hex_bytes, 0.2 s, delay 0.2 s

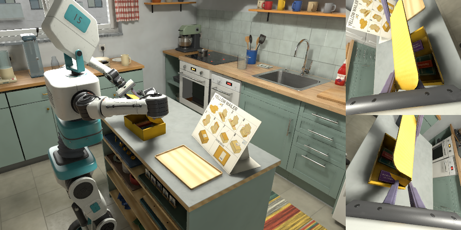R -102 662 1405, 5 75 66, 70 -50 51, 33. L -212 661 1550, 65 75 -15, -70 51 -50, 35. Base. Camera 808, 0 43 90, 100 0 0

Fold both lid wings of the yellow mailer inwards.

7FC7BE80A77F7FC7B6BFC7FD84080888B7FD84FBC5800800800
